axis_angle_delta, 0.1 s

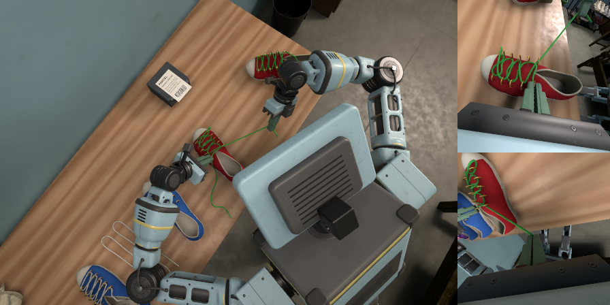R 439 -124 141, -29 49 -82, -10 -87 -48, 1. L 498 111 93, -6 -69 -72, -98 -10 18, 3. Base. Camera 321 182 1175, 14 -13 -98, -64 -77 1

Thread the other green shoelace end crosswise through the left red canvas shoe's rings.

right position: -1.3 -3.7 0.6; rotation: -0.27 -0.61 0.74 5.4; gripper: 0.0
left position: 0.0 0.0 0.0; rotation: 0.34 -0.94 0.10 0.4; gripper: 0.0
base: 0.0 0.0 0.0
